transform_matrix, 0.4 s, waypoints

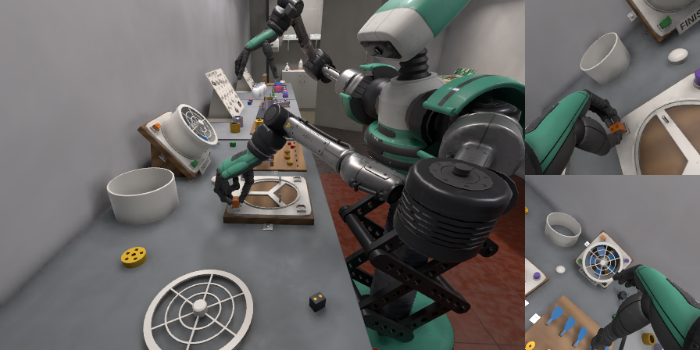R 442 -250 1156, 0 0 -100, 100 0 0, 96, tips 15 -12 123, 21 106 124, 4 106 125, -13 107 122, -28 104 102. L 532 93 906, 3 1 -100, -99 15 -3, 11, tips 15 -34 124, 23 -60 125, 6 -60 125, -10 -43 56, -22 -41 51. Camera 523 656 1237, -9 -90 -43, -99 11 -1
right matrix: 0.000 1.000 -0.001 0.442 1.000 0.000 0.000 -0.250 0.000 -0.001 -1.000 1.156; gripper: 0.096; thumb: 0.015 -0.012 0.123; index: 0.021 0.106 0.124; middle: 0.004 0.106 0.125; ring: -0.013 0.107 0.122; little: -0.028 0.104 0.102
left matrix: -0.147 -0.989 0.030 0.532 -0.989 0.147 0.007 0.093 -0.011 -0.028 -1.000 0.906; gripper: 0.011; thumb: 0.015 -0.034 0.124; index: 0.023 -0.060 0.125; middle: 0.006 -0.060 0.125; ring: -0.010 -0.043 0.056; little: -0.022 -0.041 0.051

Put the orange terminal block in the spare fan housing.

right matrix: 0.000 1.000 -0.001 0.442 1.000 0.000 0.000 -0.250 0.000 -0.001 -1.000 1.157
left matrix: -0.154 -0.987 0.033 0.532 -0.988 0.155 0.000 0.093 -0.005 -0.033 -0.999 0.904; gripper: 0.000; thumb: 0.016 -0.053 0.117; index: 0.022 -0.050 0.121; middle: 0.006 -0.051 0.121; little: -0.021 -0.041 0.052
